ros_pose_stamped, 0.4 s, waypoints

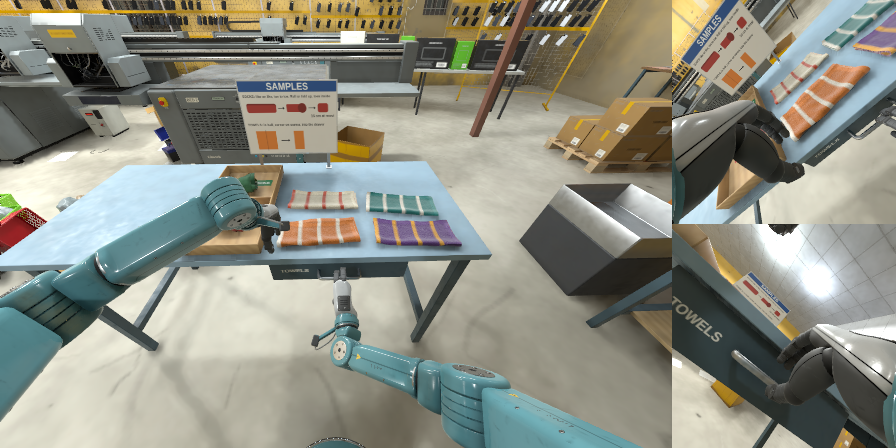R 560 -11 757, 82 2 -57, 57 1 82, 37, tips 15 21 125, 21 73 126, 4 73 126. L 551 162 963, 0 0 -100, -100 -1 0, 46, tips 15 -16 125, 21 -77 125, 4 -77 125. Base. Head 0 42. Camera 147 0 1382, 74 0 -67, 0 -100 0
right_pose: {position: {x: 0.5598, y: -0.0113, z: 0.7572}, orientation: {x: 0.622, y: 0.632, z: 0.330, w: 0.323}}
right_gripper: {position: 0.0374}
right_thumb: {thumb_x: 0.0148, thumb_y: 0.0207, thumb_z: 0.1245}
right_index: {index_x: 0.0213, index_y: 0.0731, index_z: 0.1256}
right_middle: {middle_x: 0.0043, middle_y: 0.0731, middle_z: 0.1257}
left_pose: {position: {x: 0.5513, y: 0.1620, z: 0.9627}, orientation: {x: 0.710, y: -0.704, z: 0.001, w: 0.000}}
left_gripper: {position: 0.0460}
left_thumb: {thumb_x: 0.0151, thumb_y: -0.0162, thumb_z: 0.1246}
left_index: {index_x: 0.0209, index_y: -0.0772, index_z: 0.1250}
left_middle: {middle_x: 0.0039, middle_y: -0.0771, middle_z: 0.1254}
base: {forward: 0.0000, left: 0.0000, turn_left: 0.000}
head: {pan: -0.001, tilt: 0.735}

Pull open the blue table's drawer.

right_pose: {position: {x: 0.5597, y: -0.0118, z: 0.7576}, orientation: {x: 0.622, y: 0.632, z: 0.330, w: 0.324}}
right_gripper: {position: 0.0375}
right_thumb: {thumb_x: 0.0149, thumb_y: 0.0205, thumb_z: 0.1248}
right_middle: {middle_x: 0.0043, middle_y: 0.0730, middle_z: 0.1258}
left_pose: {position: {x: 0.5512, y: 0.1620, z: 0.9638}, orientation: {x: 0.710, y: -0.704, z: 0.001, w: 0.000}}
left_thumb: {thumb_x: 0.0153, thumb_y: -0.0165, thumb_z: 0.1248}
left_index: {index_x: 0.0209, index_y: -0.0773, index_z: 0.1250}
left_middle: {middle_x: 0.0043, middle_y: -0.0768, middle_z: 0.1254}
base: {forward: 0.0002, left: 0.0000, turn_left: 0.000}
head: {pan: 0.001, tilt: 0.733}
